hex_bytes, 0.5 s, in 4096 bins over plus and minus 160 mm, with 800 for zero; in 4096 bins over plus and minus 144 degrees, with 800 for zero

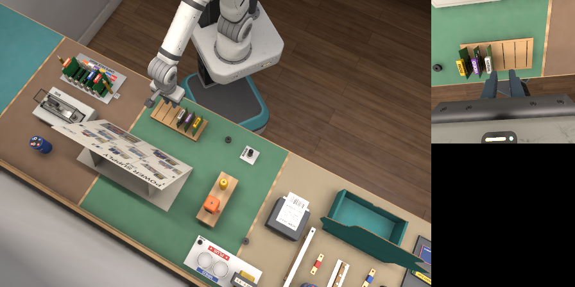R -164 1100 516, -1 100 -1, -87 -1 49, 21. Base. Camera 2080, 0 95 31, 100 0 0

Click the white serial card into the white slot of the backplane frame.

7E16E6936800800800D02800800800
